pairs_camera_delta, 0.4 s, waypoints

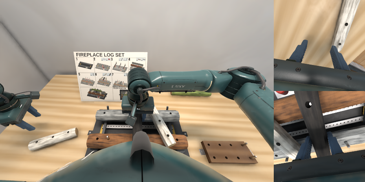R 3 118 439, -1 70 72, -100 -2 0, 39. L -464 136 460, 0 69 72, 27 70 -66, 58. Base. Head 2 46. Camera 526, 0 -70 -72

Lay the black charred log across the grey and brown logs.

R: position x=+0 y=+7 z=+7 rotation rx=+0.4 ry=+0.3 rz=-0.4 grip=-10 | L: position x=+0 y=+0 z=+0 rotation rx=+0.3 ry=+0.2 rz=+0.2 | base forward=+0 left=+0 turn_left=+0.0
